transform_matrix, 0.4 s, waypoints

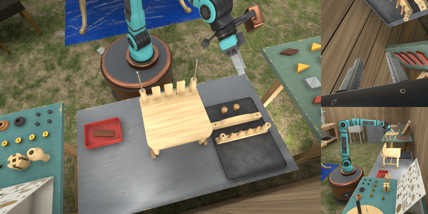R 630 -531 429, 56 -52 -65, 22 84 -49, 46. Base. Camera 460 -1000 970, -13 45 -88, 98 18 -6
matrix: -0.803 0.216 0.555 0.630 -0.133 0.844 -0.520 -0.531 -0.581 -0.491 -0.649 0.429; gripper: 0.046
base: 0.000 0.000 0.000

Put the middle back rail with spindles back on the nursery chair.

matrix: -0.939 -0.137 0.315 0.716 -0.230 0.932 -0.279 -0.588 -0.256 -0.335 -0.907 0.375
